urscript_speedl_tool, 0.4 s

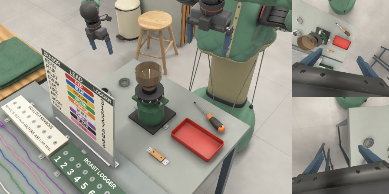R -267 880 1177, 14 98 -12, 79 -18 -59, 110. L 163 557 747, 0 100 0, 83 0 -56, 110. Camera 989, -4 72 69, 100 5 0

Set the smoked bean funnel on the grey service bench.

speedl(in_tool([-0.022, 0.043, -0.002, -0.10, 0.01, -0.05]), a=5) # right
rq_move(0) # right
speedl(in_tool([0.000, 0.000, 0.000, 0.00, 0.00, 0.00]), a=5) # left
rq_move(0) # left
